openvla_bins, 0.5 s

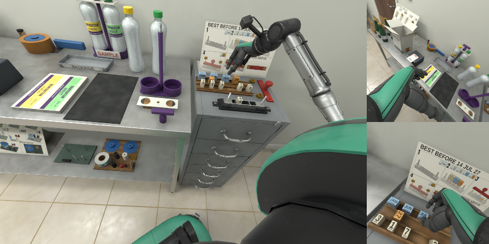R 193 -223 594, -38 59 71, 3 -76 65, 14, tips 15 27 124, 15 68 125, 7 43 74, -10 40 66, -21 39 59. L -356 -140 108, 50 12 86, 80 31 -51, 96, tips 15 12 123, 21 -106 124, 4 -106 125, -13 -107 122, -28 -104 102. Base. Head -31 40. Camera 1222, 10 -64 -76

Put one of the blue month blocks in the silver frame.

126 137 139 128 128 128 33 128 129 128 128 126 128 128 128 128 128 128 128 128 128 128 128 128 128 128 128 128 255 128 128 128 128 128 128 128 128 128 128 128 128 128 128 128 128 128 128 128 128
